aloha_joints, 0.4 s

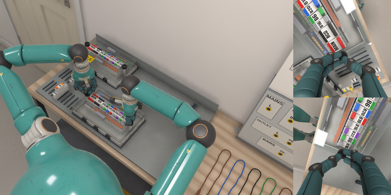R joints 139 31 -81 96 110 -86 64, 398 94 113, 1 0 -100, 86 51 1, 3, tips 0 -10 145, 12 10 147, -12 10 147. L joints 75 110 -30 127 -68 91 -164, 382 342 111, 2 -1 -100, -86 50 -2, 0, tips 0 7 143, 12 -9 147, -12 -10 146. Torso joints 355. Base. Camera -75 -328 1126, 48 35 -80, 65 -76 6
[1.315, 1.912, -0.523, 2.211, -1.186, 1.590, -2.863, 0.00, 0.000, 0.007, 0.143, 0.012, -0.009, 0.147, -0.012, -0.010, 0.146, 2.418, 0.536, -1.406, 1.683, 1.919, -1.502, 1.120, 0.02, 0.000, -0.010, 0.145, 0.012, 0.010, 0.147, -0.012, 0.010, 0.147, 0.355, 0.000, 0.000, 0.000]

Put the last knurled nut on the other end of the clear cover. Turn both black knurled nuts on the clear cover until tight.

[1.314, 1.907, -0.525, 2.208, -1.185, 1.594, -2.870, 0.14, 0.000, 0.020, 0.145, 0.012, -0.021, 0.148, -0.012, -0.019, 0.146, 2.413, 0.533, -1.408, 1.672, 1.922, -1.503, 1.119, 0.04, 0.000, -0.011, 0.145, 0.012, 0.011, 0.147, -0.012, 0.013, 0.149, 0.355, 0.000, 0.000, 0.000]
